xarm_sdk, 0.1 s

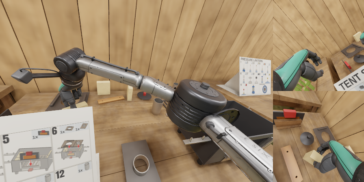R 647 106 117, -15 -11 -98, 84 52 -19, 24, tips 15 28 124, 23 67 125, 5 67 125, -10 41 57, -22 41 52. L 479 436 322, 48 -1 -88, -88 0 -48, 20, tips 15 -30 124, 24 -64 125, 6 -65 125, -10 -41 66, -21 -39 60. Base. Head -17 6. Camera 287 -27 413, 82 -30 -50, -27 -95 13
right.set_servo_cartesian([647.2, 105.8, 117.4, -169.3, 0.5, 121.9])
right.set_gripper_position(215)
right.move_thumb(15.1, 28.0, 123.7)
right.move_index(23.0, 67.4, 124.9)
right.move_middle(5.2, 67.2, 124.8)
right.move_ring(-9.6, 41.4, 56.9)
right.move_little(-21.7, 41.0, 51.8)
left.set_servo_cartesian([479.1, 435.6, 322.2, -151.6, -0.5, -90.3])
left.set_gripper_position(174)
left.move_thumb(15.1, -29.5, 124.2)
left.move_index(24.0, -63.8, 125.0)
left.move_middle(5.9, -64.5, 125.0)
left.move_ring(-9.9, -40.7, 66.5)
left.move_little(-21.1, -38.9, 59.8)
base.move(0.0, 0.0, 0.0)
head.move(-17.3, 5.7)

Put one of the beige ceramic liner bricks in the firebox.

right.set_servo_cartesian([642.1, 98.9, 149.8, -168.1, 0.5, 131.3])
right.set_gripper_position(86)
right.move_thumb(19.2, 63.4, 108.0)
right.move_index(21.0, 48.4, 118.1)
right.move_middle(5.0, 48.6, 116.7)
right.move_ring(-10.6, 42.4, 56.0)
right.move_little(-21.5, 41.5, 51.3)
left.set_servo_cartesian([478.8, 435.6, 322.2, -151.5, -0.5, -90.3])
left.set_gripper_position(176)
left.move_thumb(15.2, -29.5, 124.1)
left.move_index(24.1, -64.0, 124.7)
left.move_middle(5.9, -64.2, 125.0)
left.move_little(-20.9, -38.8, 59.8)
base.move(0.2, 0.1, 0.0)
